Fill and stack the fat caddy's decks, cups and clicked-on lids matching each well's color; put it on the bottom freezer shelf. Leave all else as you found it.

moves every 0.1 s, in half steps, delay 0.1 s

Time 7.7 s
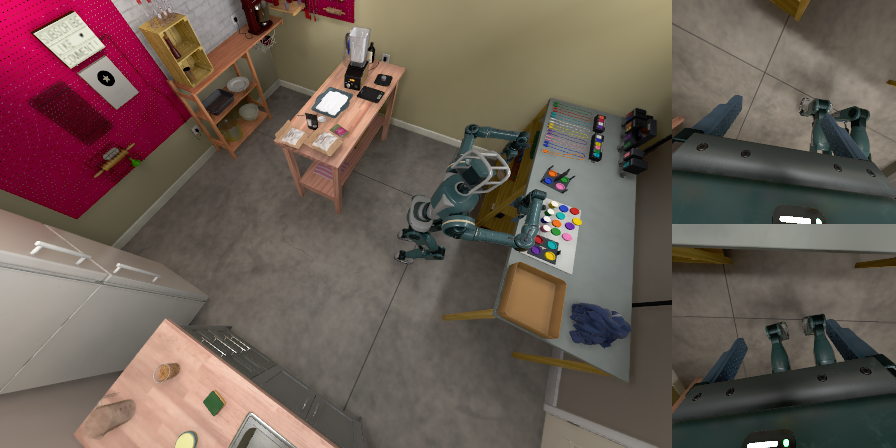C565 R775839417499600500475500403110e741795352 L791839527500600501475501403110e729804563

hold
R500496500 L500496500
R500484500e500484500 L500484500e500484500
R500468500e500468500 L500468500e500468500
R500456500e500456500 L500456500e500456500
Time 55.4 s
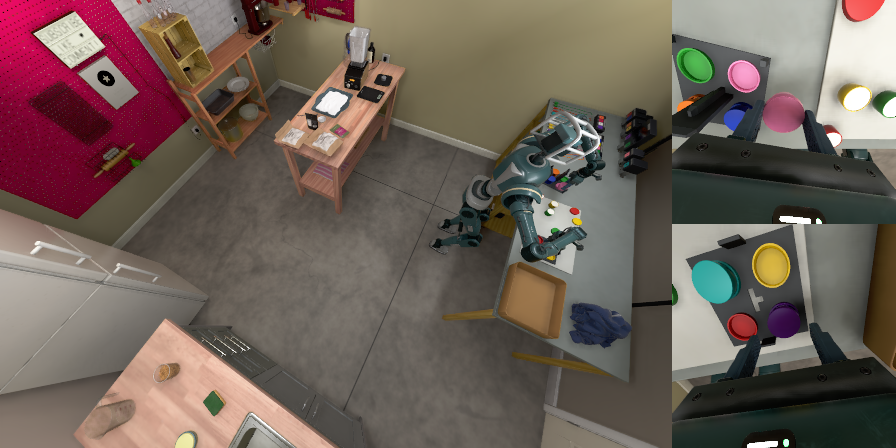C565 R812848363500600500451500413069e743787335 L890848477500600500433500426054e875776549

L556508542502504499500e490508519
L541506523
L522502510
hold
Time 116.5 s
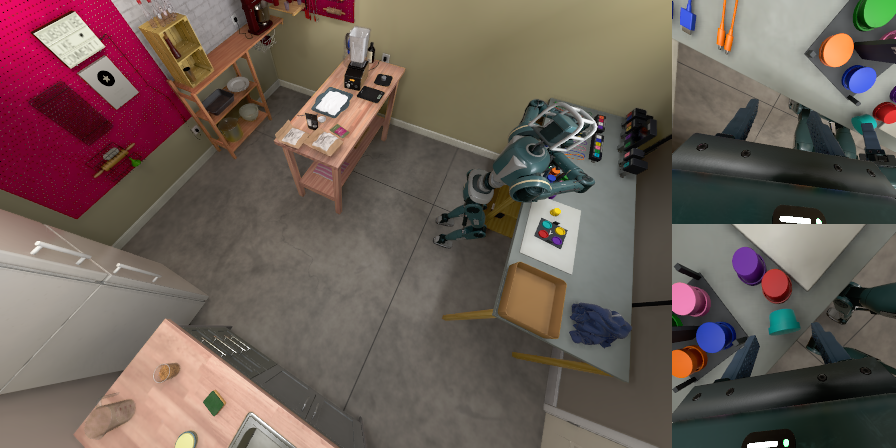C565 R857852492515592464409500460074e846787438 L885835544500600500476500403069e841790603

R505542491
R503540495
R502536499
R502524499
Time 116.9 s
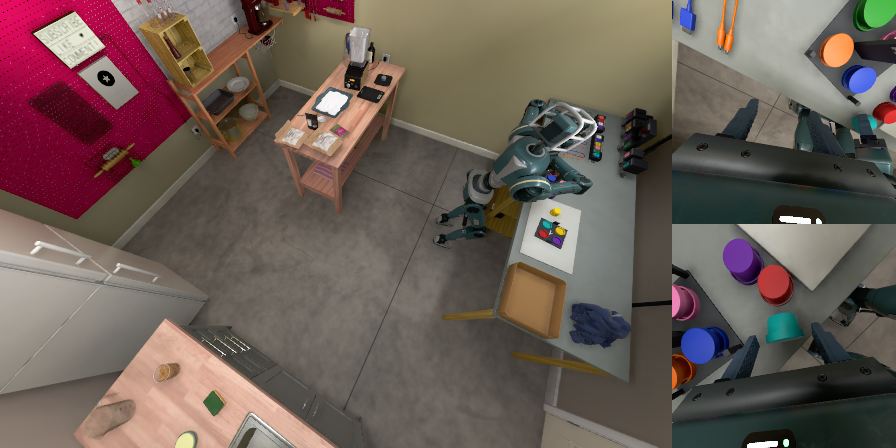C565 R858861490516592464409500459074e846791438 L885835544500600500476500403069e841790603

R500512500
hold
hold
R500498500500500500460
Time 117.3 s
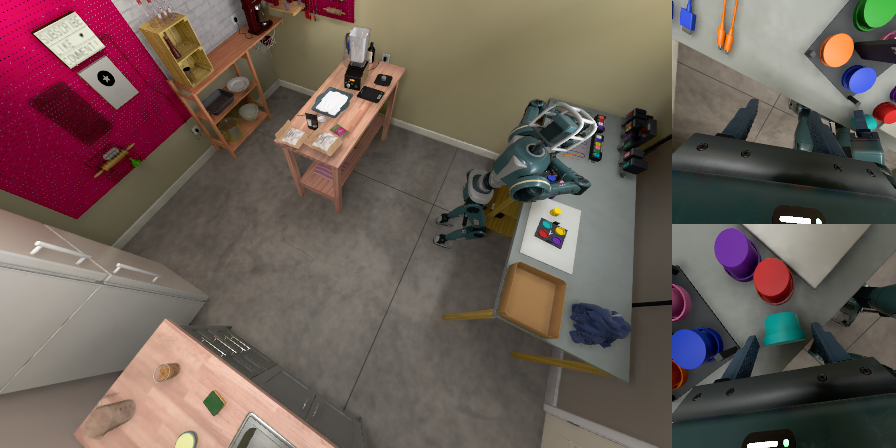C565 R858864489516592464409500459074e846793438 L885835544500600500476500403069e841790603

R500498500500500500460
R500500500500500500460
R500500500500500500460
R500500500500500500490
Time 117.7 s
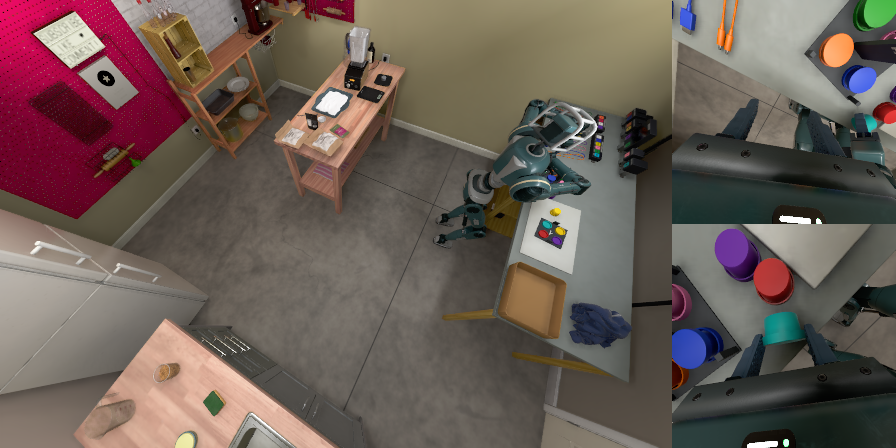C565 R858864490516592464409500459054e846792438 L885835544500600500476500403069e841790603

R500500500500500500490
R500490500500500500490
R500474500503502500500
R498454501510504499500
R498436501520508502500
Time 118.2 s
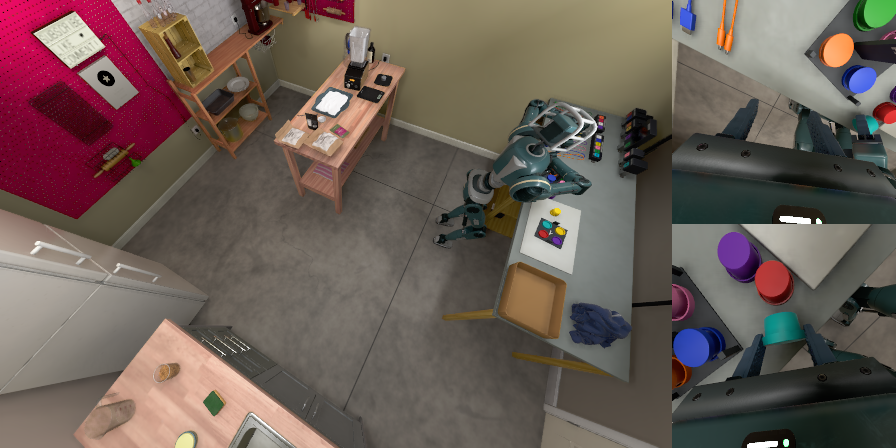C565 R858862490516592464409500460054e846791437 L885835544500600500476500403069e841790603

R498436494524510503500
R496452483524510503500
R494472465523510502500
R492488450525512502500
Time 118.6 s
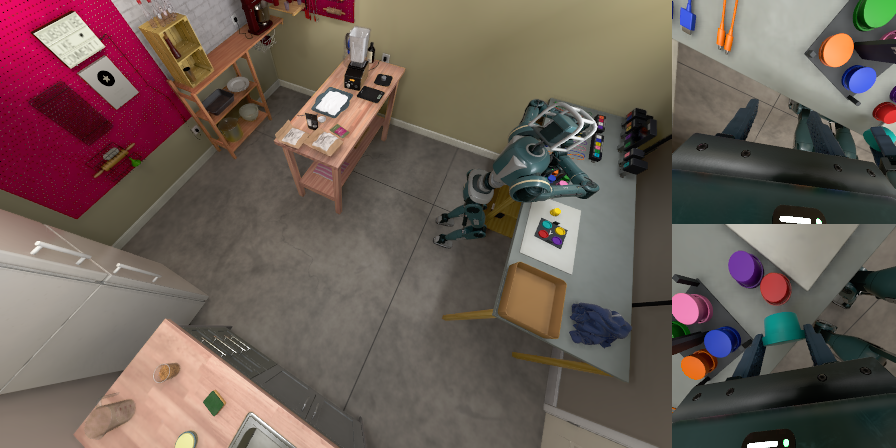C565 R857849488513597479406505466054e847786426 L885835544500600500476500403069e841790603

R490496435529514504500
R490498422532514504500e466526366
R489496415532514504500e450528359 L497500490500502500490
R489496412532514504500e431532359 L492500475
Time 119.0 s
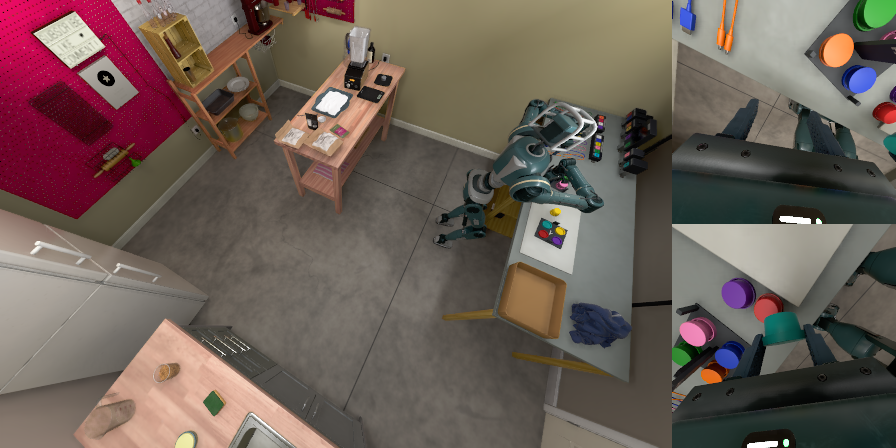C565 R856848475511599498403510477054e843789402 L885835544500600500476500403069e841790603

R489496412534514503500e415530368 L486500452500502500500
R490496414534514503500e401522376 L481500427500504500500
R490494414534514503500e388520388 L476500413500506500500
R492494413534514503500 L474500407e566520442
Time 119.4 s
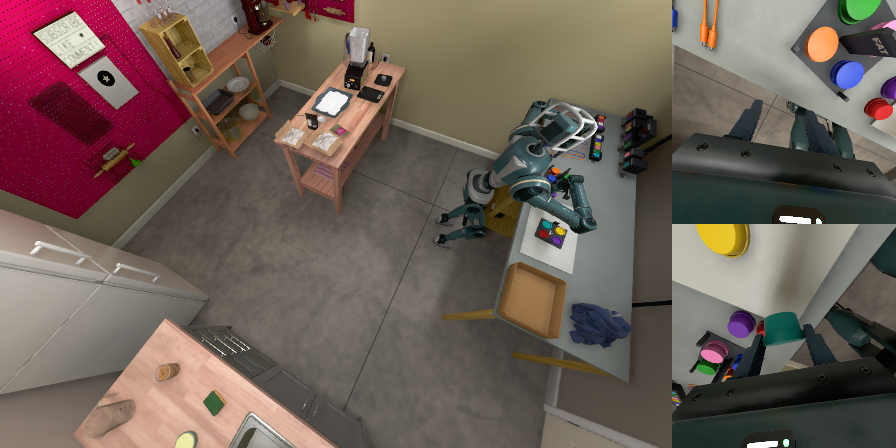C565 R853847457510597522401512489054e826795374 L882835534500600500474500403059e847791599

R491494411534516503500 L473498403500504500500
R491494411532516504500 L472500401500506500500
R493494417532514504500 L474500401500506500500
R495494426533514501500 L473500403500504500500
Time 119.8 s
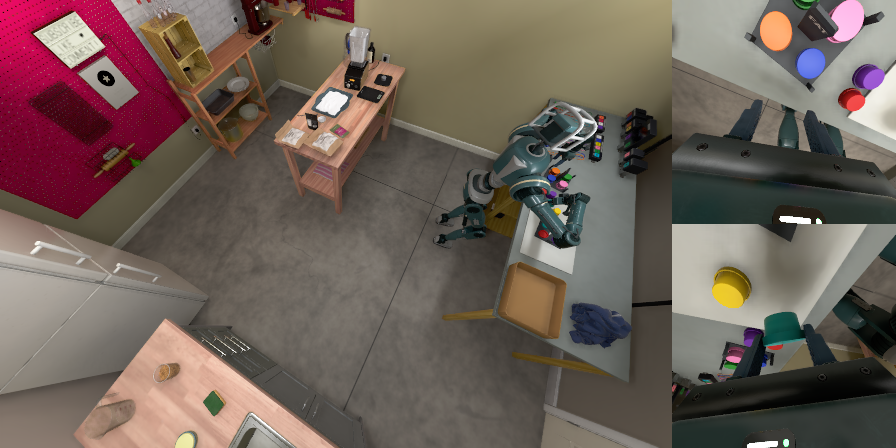C565 R851845438512589544401511503054e798798355 L877835514500600500470500405059e861795585

R493498433530514501500 L473500403500504500500e553500408
R493500438525512502500 L473502403498506501500e545484407
R493504435524510503500 L475518408498506501500e536488418
R492510431523510502500 L479544419500506500500
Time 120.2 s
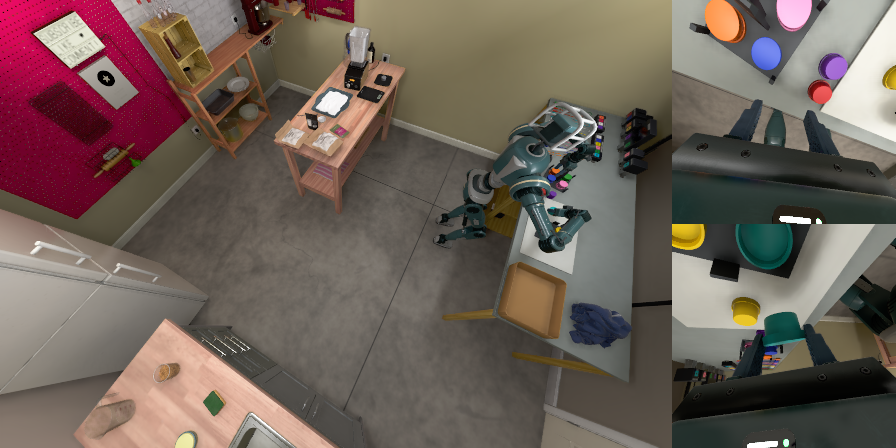C565 R849845424516578561401508515054e778798350 L871835493500600500467500406059e873795566

R490516430523510502500 L483564433500504500500
R490518430525510502500 L487572448497504500500
R493518438524510501500 L492566465
R494514453518508500500 L493548477500502500500
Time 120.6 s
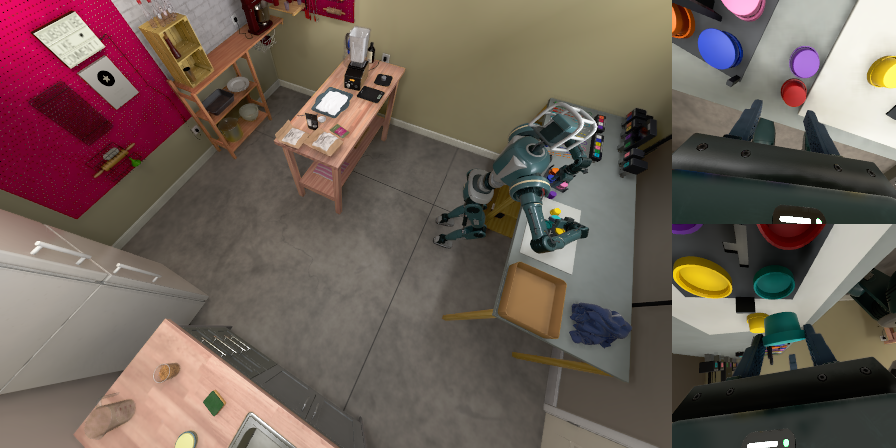C565 R847848409520566572403503523054e766796350 L867847478500600500464500407059e876800552

R494508471511504501500 L496528485500502500500
hold
hold
R501500502
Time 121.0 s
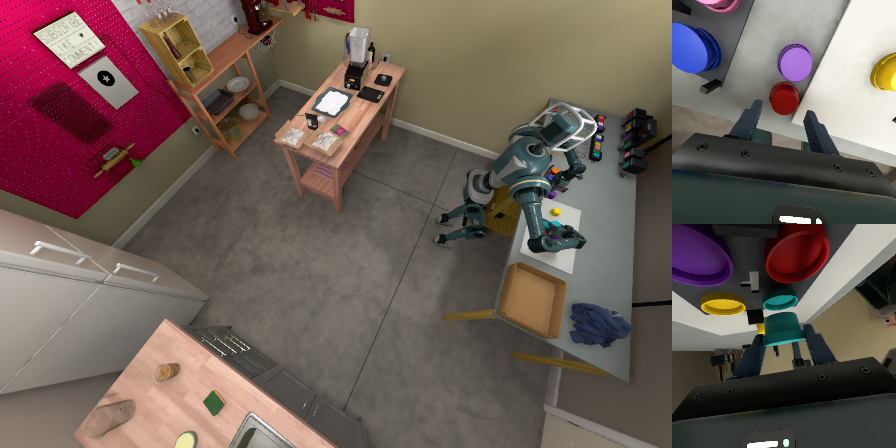C565 R846850402522559578404500528054e763796350 L866854474500600500462500407059e876804549

hold
hold
hold
R503504516 L500512500500506500500
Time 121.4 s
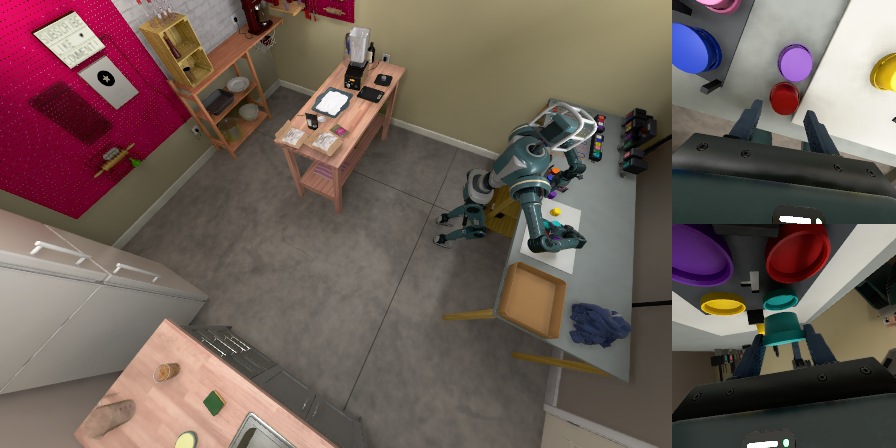C565 R846850402522559578404500527054e763796350 L866854475500600500462500407059e876804549

R506512532 L497524500500510500500
R507520536 L496530498500510500500
R506526526 L497528500500508500500
R503530516 L499526498
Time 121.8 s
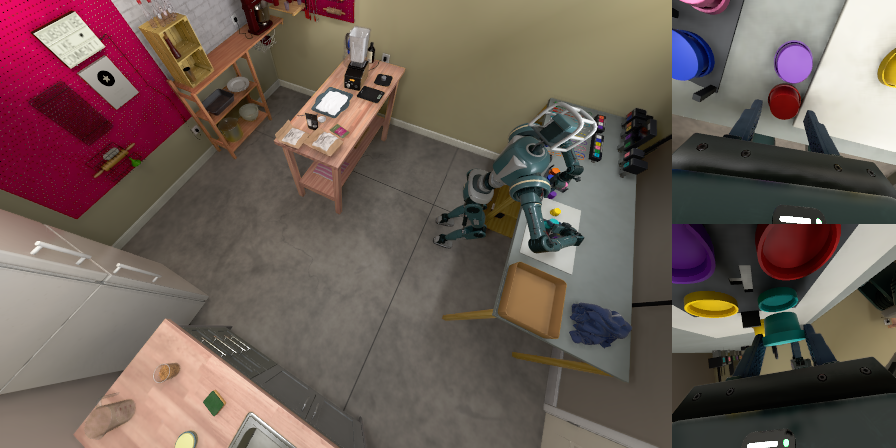C565 R847853407522559578404500527054e765798350 L866859474500600500457500410059e876805549

R501532504 L500526500
R500530500 L499524498
R500524500 L500522500
R500514500
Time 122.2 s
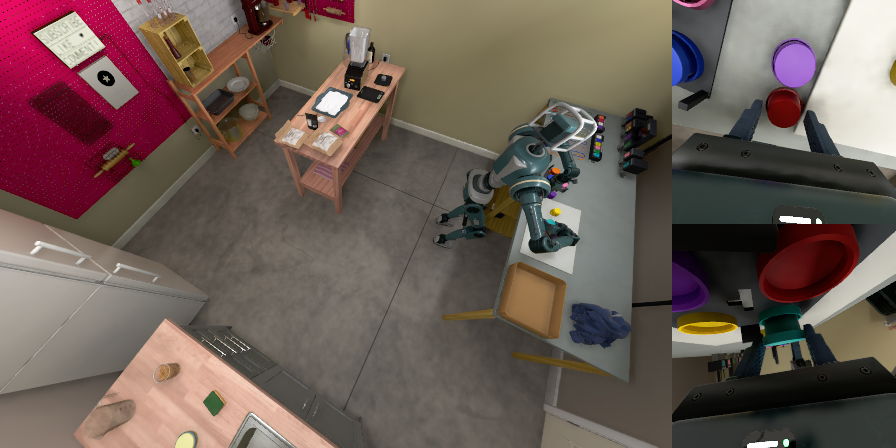C565 R847859409522559578404500527054e767800350 L866864474500600500456500410059e875808549

L500504500
hold
R499504498501500502515 L500500500500500500480
L500500500
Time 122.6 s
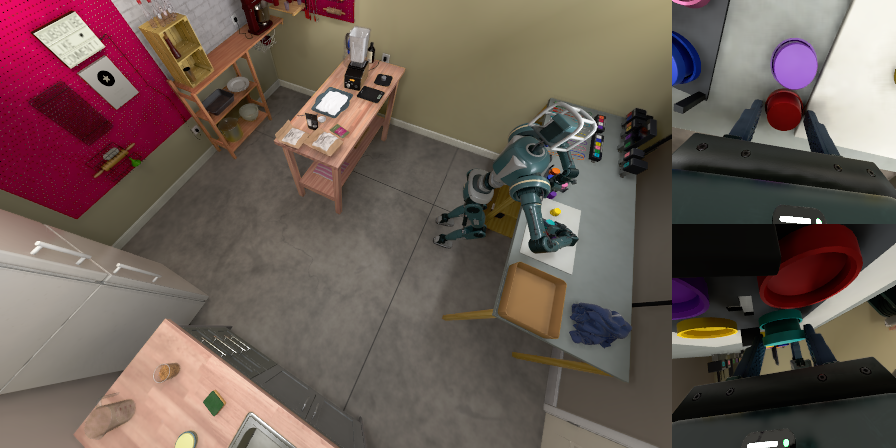C565 R847860409522559578404501527054e767801350 L866865474500600500456500410059e875809549

hold
hold
R500496500 L500496500
R500486500 L500484500496500498500
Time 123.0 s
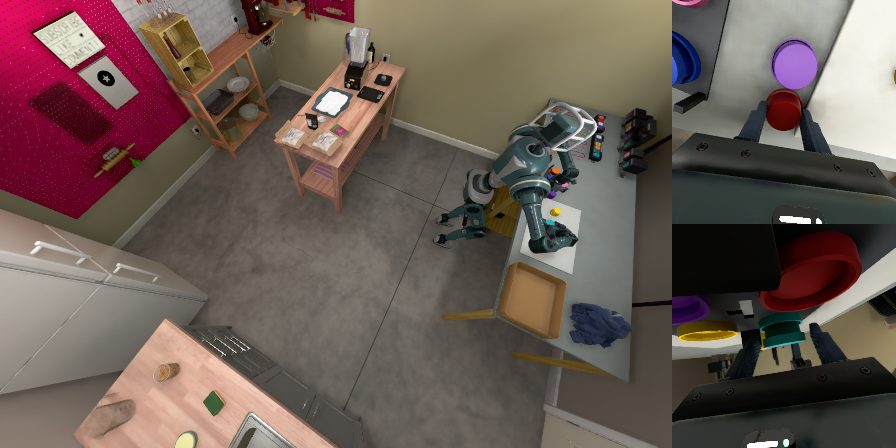C565 R847860409522559578404500527069e767801350 L866865474500600500456500410045e875809549

R500474500500498497500 L500468497490500498493
R501468502504494492500 L500460494479500497504e498482535
R500466503508490485500 L501458489468500496500
R501468504512486480500e499492498 L500458484462502492500
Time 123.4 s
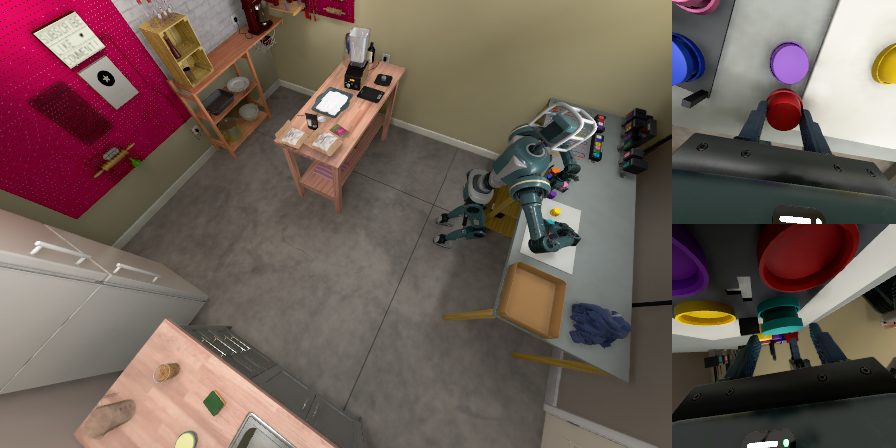C565 R847855409522556580403503525069e767800350 L866859473502599489456491411045e875807552

R500470506515482477500 L495460481462502492500
R502470509515482477500 L492466478464500494500
R502470512515484477500 L491474474464500494500
R503472513513484478500 L490480472464500494500
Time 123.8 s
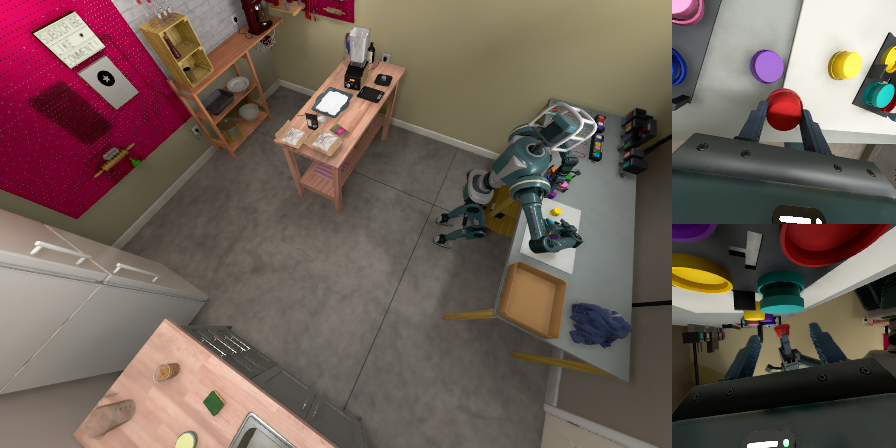C565 R847848410520544587403518514069e767800350 L865851469507593463454470417045e872807563

R503476513513482478500 L490482472464500494500
R503478513515482477500 L487482469462500492500
R502482514515482477500 L485480463462500492500
R501484517513484478500 L482480460461502494500
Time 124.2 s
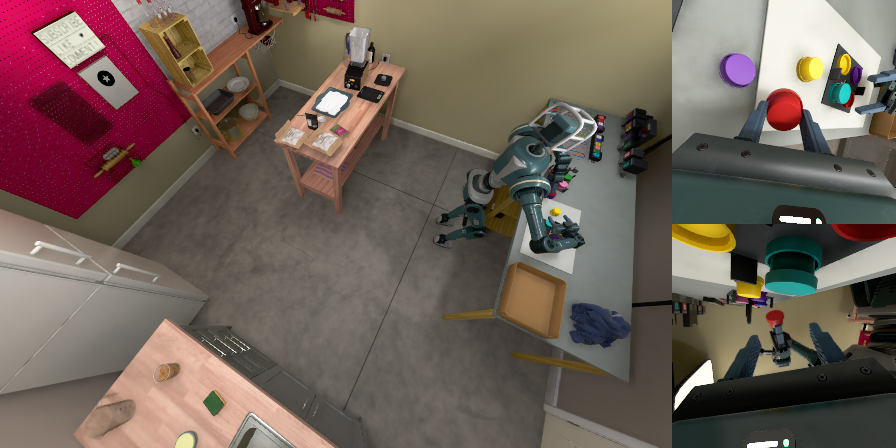C565 R848843413515532593406533504069e770802350 L862847463511579439452451428045e868812569

R503484519513484478500 L482480460461500494500
R504484520515484477500 L482480463461500494500
R505484522515482477500 L482480463462500492500
R505484522515482477500 L483478464462500492500
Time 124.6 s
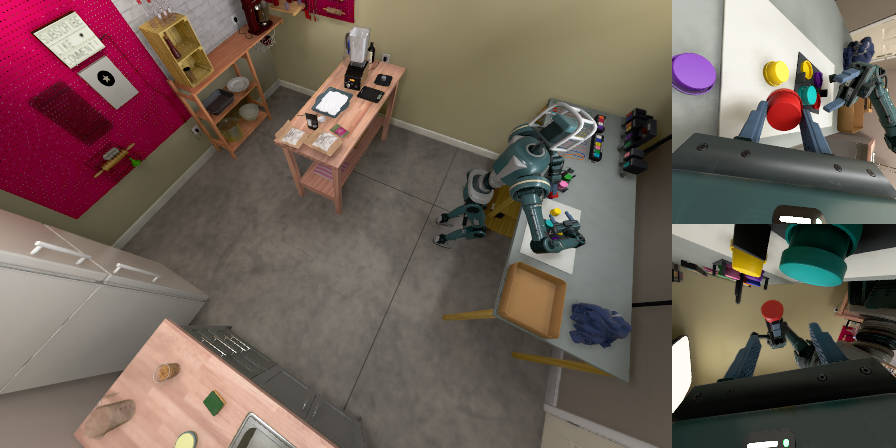C565 R849840417508520598412548497069e774806351 L858843454514558420448435444045e863820572

R504484523513482478500 L483478464461500494500
R504484523513484478500 L482478466461500494500
R505484525515484477500 L482478466461500491500
R504484523515484477500 L482478466462500492500
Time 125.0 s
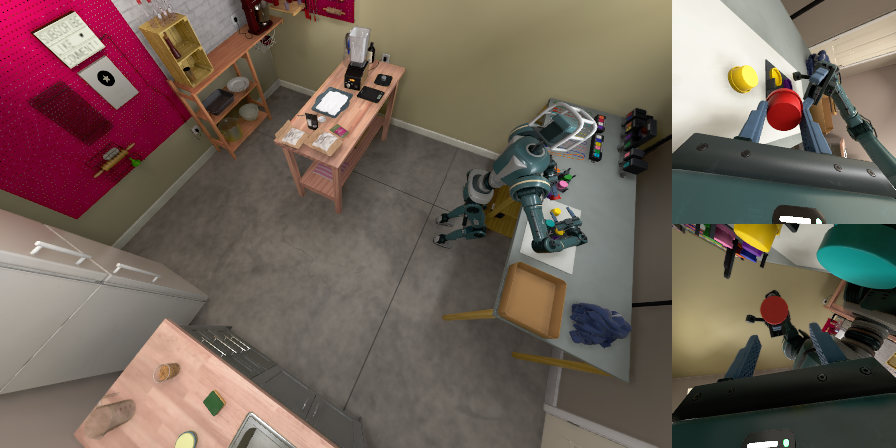C565 R850836422498510599422563492069e780811353 L854838447516532407445425465045e856831572

R504484523513482478500 L483476467461500494500
R504486520512484480500 L483478470464500494500
R504488517510486481500 L484482474469500494500
R501492510508492488500 L491490484481500495500
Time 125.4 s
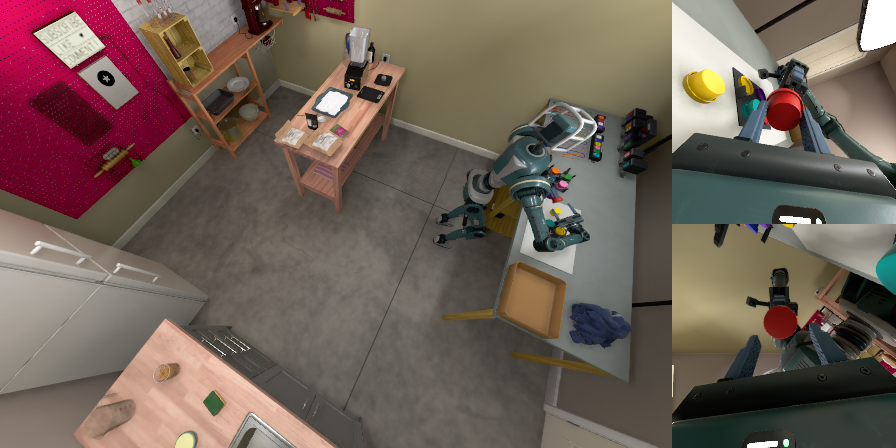C565 R851833426487502599434575490069e787815356 L850833440516506401441421486045e844845568

R501496504 L498496494
hold
hold
R498498510500498500500
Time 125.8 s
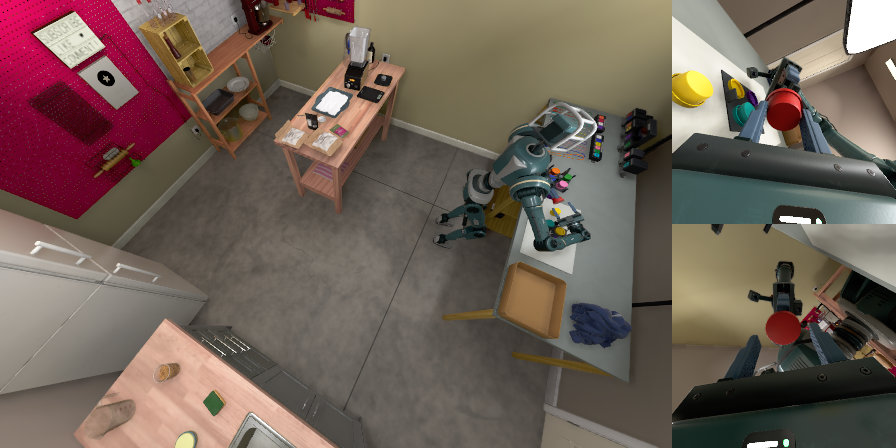C565 R851833427484500599437577490069e789817357 L849832438516500401439421490045e839849566

R497496521503498500500
R496496527
R495498525e504500502
R495500522e506496500
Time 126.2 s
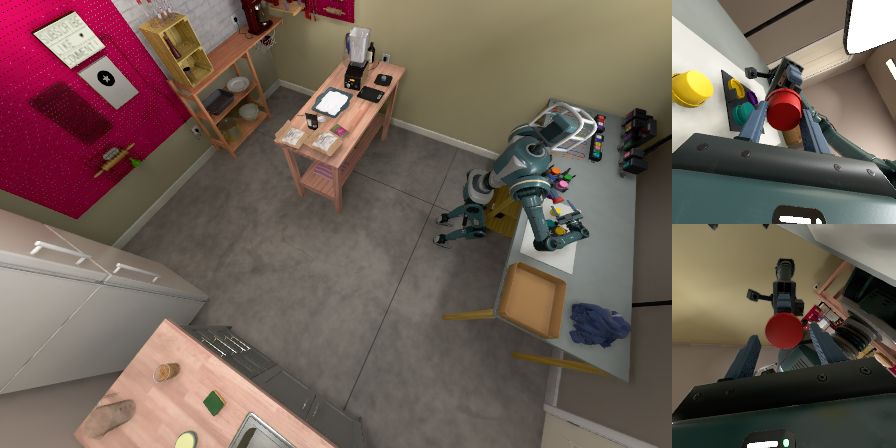C565 R850832432483498599437577491069e789818358 L849832438516500401439421490045e840849566

R495500519500500500500
R497500513
hold
hold
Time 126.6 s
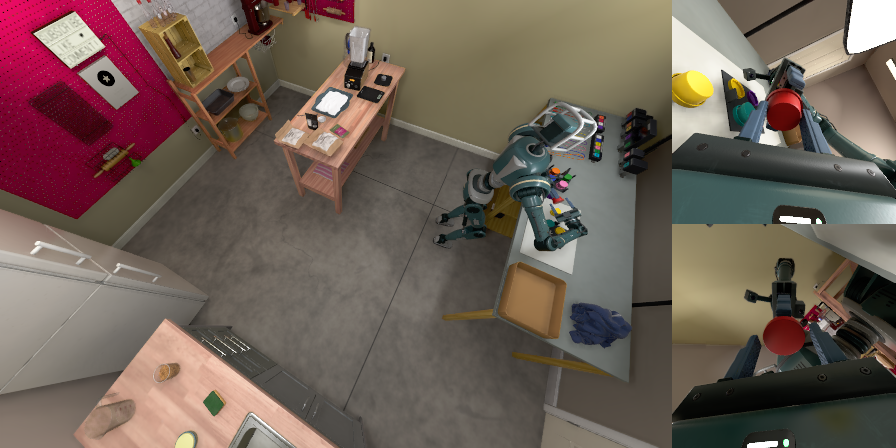C565 R850832435483498599437577491069e790817358 L849833438516500401439421490045e839849566

R500500500500500500460
R500500500500500500460
R500500500500500500460
R500500500500500500460
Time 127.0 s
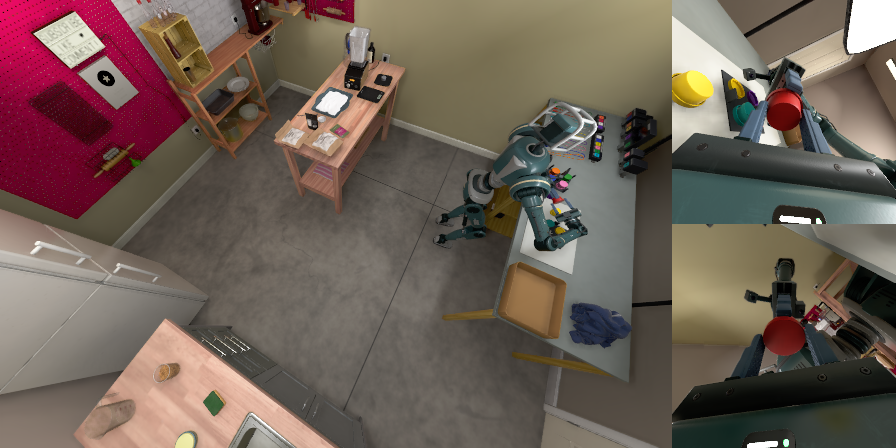C565 R850832435483498599437577491054e790818358 L849833438516500401439421490045e839849566

R500500500500500500490
R500500500500500500490
R500500500500500500490 L500500500500500500514
hold
hold
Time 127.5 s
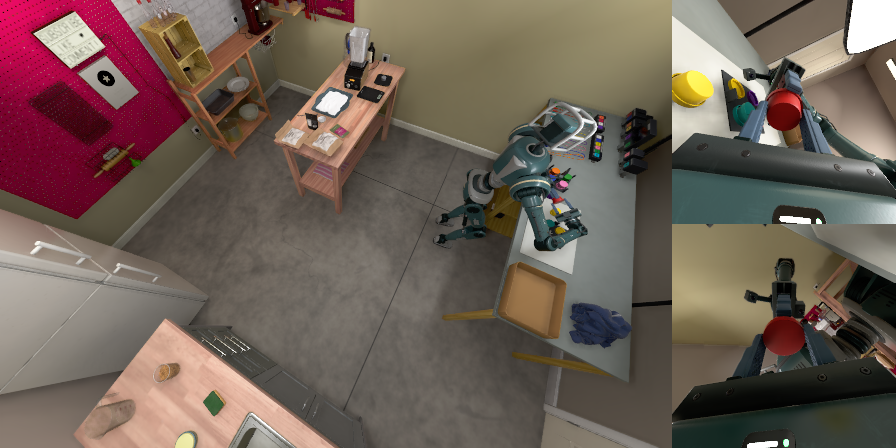C565 R850832435483498599437577491054e790818358 L849833438516500401439421490049e839849566

hold
R500500497 L500500503
R503500485497500500500 L499500517504500502500
R505502472494500500500 L494502531510500502500e511476532
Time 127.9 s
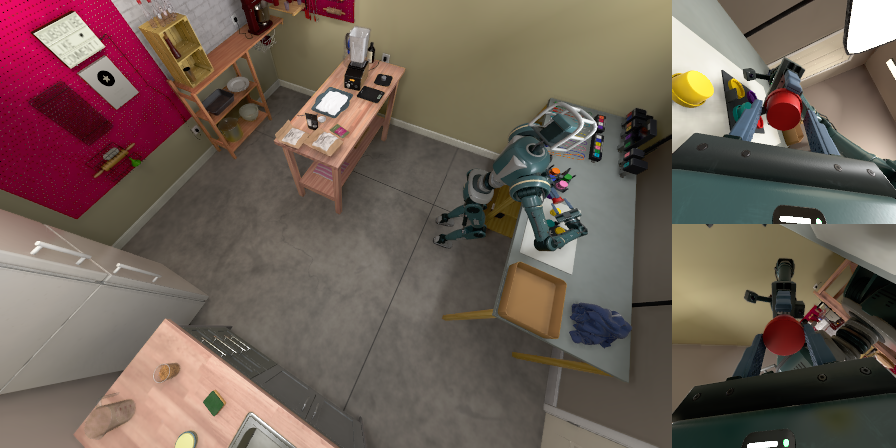C565 R850832434483499599437577490054e790818358 L849833439516500401440421490059e839849566

R506504466483498496500 L495508538521500503500e531456537
R504508465472498492500 L501514538531500506500e548442533
R503510463467498491500 L510516534535500507500
R498512463464498491500 L513518528536500506500
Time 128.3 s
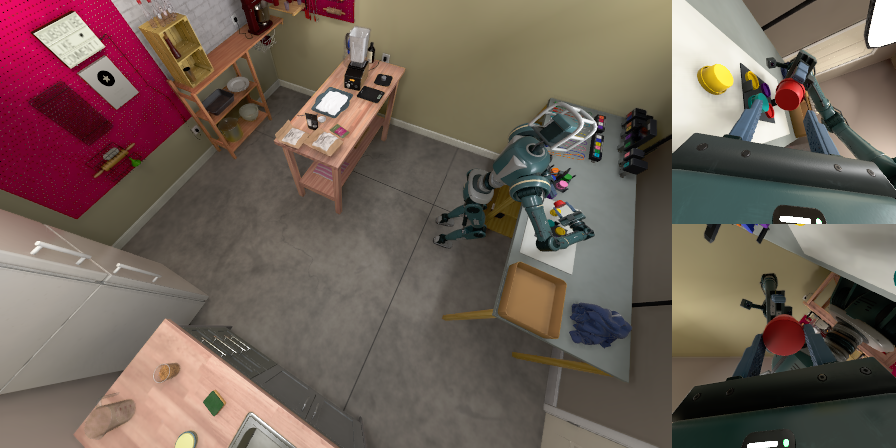C565 R851833427482514597440577478054e789814356 L849834447516518403442422476059e845840573

R496512464465498493500 L515518521536500506500
R493512467467498491500 L516518516538500508500
R491512471467498491500 L523518515538500508500
R491512474467498491500 L527520517539500506500
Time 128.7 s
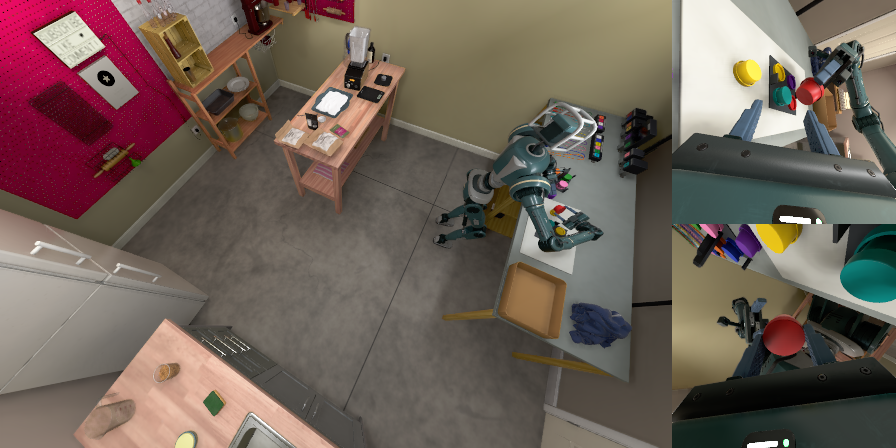C565 R850836420483539590445573458054e787808354 L853838451515544411446428456059e856828573

R491512476467498491500 L530522517539500506500
R488514473467498491500 L531524518538500508500
R484514472465498493500 L531522518538500508500e535452476
R483512470464496491500 L530522520539500506500
